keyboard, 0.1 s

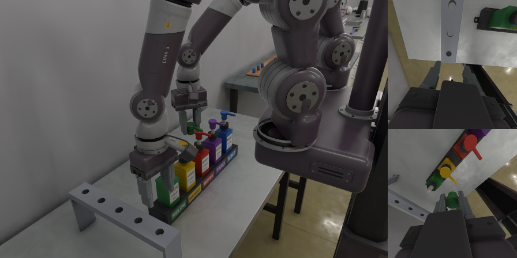R -22 390 753, 1 100 1, 94 -1 34, 30. L -93 420 497, 0 100 0, 63 0 78, 56. Base. Camera 688, -1 46 89, 100 3 0

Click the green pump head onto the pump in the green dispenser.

R> a19 r1 s9 q2 x10
